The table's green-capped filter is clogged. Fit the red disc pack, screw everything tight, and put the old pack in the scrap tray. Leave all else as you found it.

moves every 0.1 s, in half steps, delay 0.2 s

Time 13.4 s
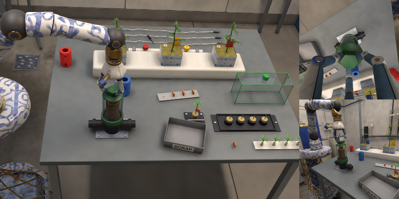C545 R490771527500600500438500579034t500476646i522513646m478513646e412690513

Rt500499500i499500500m501500500
Ri501500500m499500500
Rt500499500i501500500m499500500
Rt500498500i501500500m500500499
Rt500497500i502500500m499500500
Rt500494500i506503500m495502500
Rm494503500
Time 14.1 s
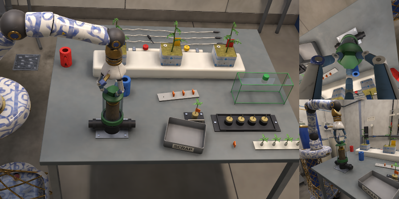C545 R490771526500600500438500579040t500473646i524514647m475515646e411690513

Rt500496501m496502500
Ri501501500
R500498502500508500500
R500498502500524500500
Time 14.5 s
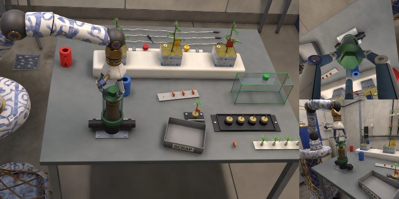C545 R490771526500600500439500579051t500467646i529517647m470517646e411690513

R500496502500550500500
R500498500500582500500
R500498502500602500500
R500498500500608500500
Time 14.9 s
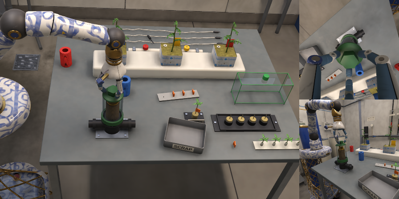C545 R490771527500600500462500592052t500466647i529517647m470517646e411690515

R500500500500612498500
R500500500500612498500
R500500500500610500500
R500498500500610500500
